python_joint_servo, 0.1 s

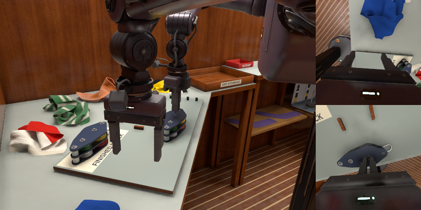R joints 100 19 -111 111 -70 2 13, 387 -33 95, 0 0 -100, -21 -98 0, 7. L joints 123 76 -126 120 -82 4 42, 385 347 147, 0 0 -100, 100 1 0, 79. Torso joints 731. Base. Camera 223 736 416, 27 -89 -37, -96 -29 0
right.servo_j([1.745, 0.327, -1.932, 1.931, -1.225, 0.042, 0.222])
right.gripper.move(0.007)
left.servo_j([2.140, 1.329, -2.206, 2.092, -1.433, 0.069, 0.735])
left.gripper.move(0.079)
torso.move(0.731)
base.move(0.000, 0.000, 0.000)

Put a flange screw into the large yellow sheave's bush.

right.servo_j([1.742, 0.328, -1.935, 1.930, -1.223, 0.038, 0.219])
right.gripper.move(0.000)
